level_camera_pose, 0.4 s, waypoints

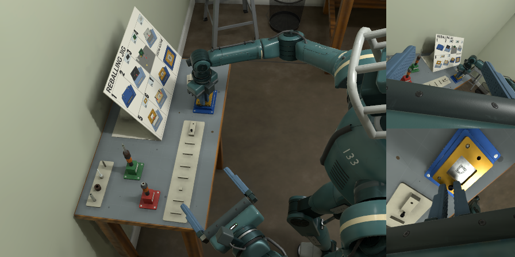R -65 1191 961, -1 100 0, 71 0 70, 11. L -40 794 390, -54 7 84, 79 -30 53, 110. Base. Camera 1240, -7 82 57, 100 9 0
R484798490499600500571500570011 L490699347446507584579470553110 B500500500

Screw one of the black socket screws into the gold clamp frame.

R484798490499600500556500583011 L490699348
